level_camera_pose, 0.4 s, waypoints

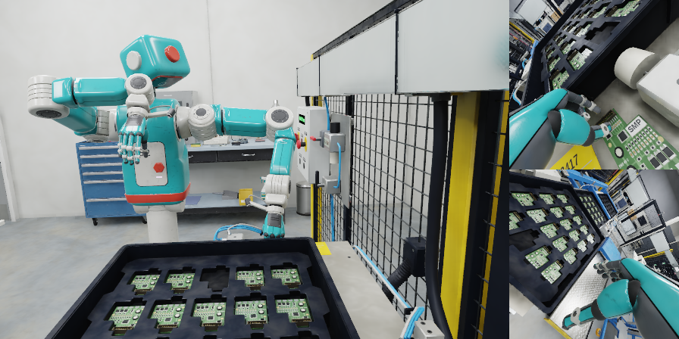R -251 120 739, 0 100 0, 2 0 -100, 63, tips 10 -8 81, 14 69 82, 3 70 83, -8 70 80, -19 69 68. L 13 369 792, -21 97 8, 0 -8 100, 9, tips 10 -18 82, 10 -44 83, 4 -29 49, -7 -26 43, -14 -25 39. Camera 389, -1 21 98, 100 3 0
R437530435500600500502500400063t500500500i500500500m500500500r500500500l500500500 L503592448479597508500492600009t500500500i500500500m500500500r500500500l500500500

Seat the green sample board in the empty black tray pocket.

L503594448479597508500491600009m500500499
